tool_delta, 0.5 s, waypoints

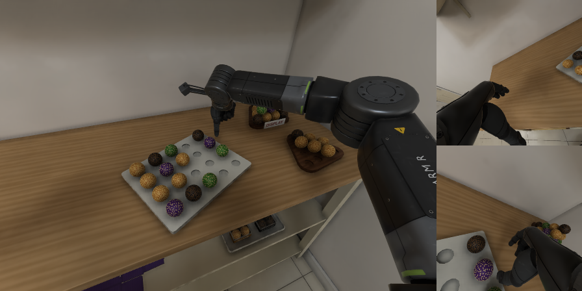R 10 370 557, 0 100 -1, 9 1 100, 39, tips 15 9 125, 15 84 126, 7 43 74, -10 41 66, -21 39 59. L -339 208 96, 0 100 0, 68 0 -73, 96, tips 15 12 123, 21 -106 124, 4 -106 125, -13 -107 122, -28 -104 102. Base. Head -15 33. Camera 450, 2 63 77, 100 -3 0

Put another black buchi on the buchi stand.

R577505500499501476500t500499500i500500500m500500500r500500500l500500499 L500500500 B500500500 E500500
